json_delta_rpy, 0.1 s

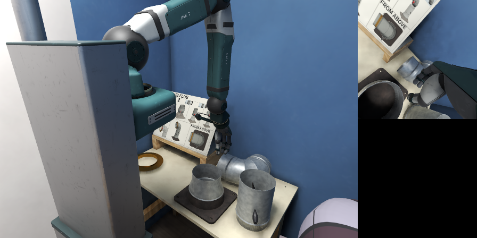R 442 -125 228, -27 -2 -96, 95 -18 -26, 27, tips 15 26 124, 21 68 125, 4 68 125. Base. Camera -330 -401 707, 78 50 -37, 53 -85 -2

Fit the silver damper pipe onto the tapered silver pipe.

{"arm": {"position": {"x": -1.2, "y": -20.0, "z": 4.7}, "rotation": {"roll": -1.3, "pitch": 0.6, "yaw": 1.0}}}
